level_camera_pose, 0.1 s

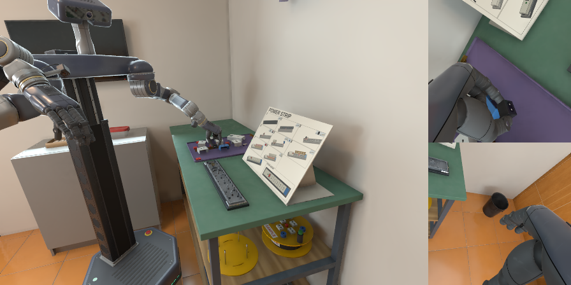R -377 141 520, 0 100 0, 94 0 -35, 96, tips 15 -12 123, 21 106 124, 4 106 125, -13 107 122, -28 104 102. L -19 387 1090, 1 98 20, -100 0 5, 9, tips 15 -30 124, 15 -63 125, 6 -45 63, -10 -43 56, -22 -42 51. Base. Camera 454, -2 33 95, 100 6 0
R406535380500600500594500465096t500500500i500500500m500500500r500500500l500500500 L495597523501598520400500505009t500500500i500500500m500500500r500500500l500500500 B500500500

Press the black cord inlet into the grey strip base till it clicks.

L495595522502598520401500511000t502480493i503519493r500501500l501501501
